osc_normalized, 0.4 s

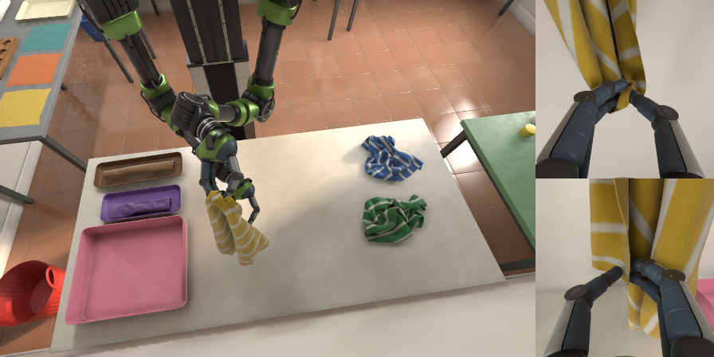R 591 36 285, 100 1 -7, 1 -100 0, 5, tips 0 -11 145, 12 12 146, -12 10 146. L 597 13 536, 96 1 -27, 9 93 35, 0, tips 0 5 146, 12 -5 148, -12 -8 147. Base. Camera 822 88 1057, -44 5 -90, 14 99 -1

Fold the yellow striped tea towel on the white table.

[0.005, -0.010, 0.000, 0.000, 0.000, 0.000, 0.99, 0.000, 0.037, -0.001, 0.000, -0.034, 0.003, 0.000, -0.043, 0.003, 0.000, 0.000, 0.000, 0.000, 0.000, 0.000, 1.00, 0.000, 0.000, 0.000, 0.000, 0.000, 0.000, 0.000, 0.000, 0.000, 0.000, 0.000, 0.000]
